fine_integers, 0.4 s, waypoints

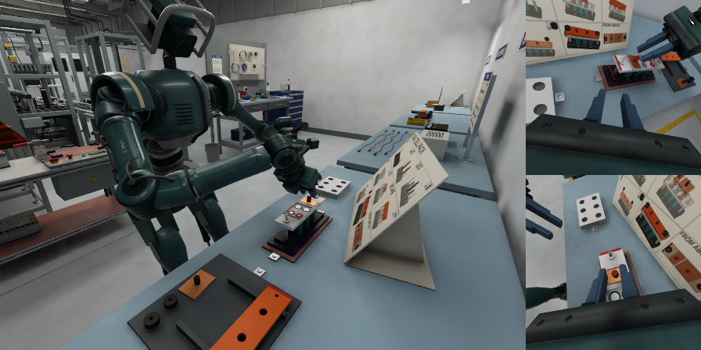R 543 -28 119, 16 66 -73, 97 -23 1, 23. L 460 126 123, 55 -59 -59, -61 -77 19, 28. Base. Camera 714 -645 428, -42 82 -38, 89 46 1
54306,-2816,11881,-20124,-15890,-8022,2286,46005,12580,12305,23598,-6955,10703,2781,0,0,0

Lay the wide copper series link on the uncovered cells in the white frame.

48710,-16247,13198,-19796,-16225,-7839,3158,45999,12567,12314,23601,-6957,10705,2781,-5,22,-1
